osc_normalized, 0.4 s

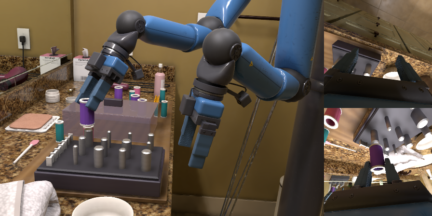R 565 306 174, 39 44 -81, -75 66 0, 34. L 314 409 114, 19 4 -98, -20 98 0, 94. Base. Camera 356 1045 399, 4 -96 -29, -100 -6 6

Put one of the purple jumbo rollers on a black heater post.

[-0.011, -0.014, -0.077, 0.000, 0.000, 0.000, 0.42, 0.000, 0.000, 0.000, 0.000, 0.000, 0.000, -1.00, 0.000, 0.000, 0.000]
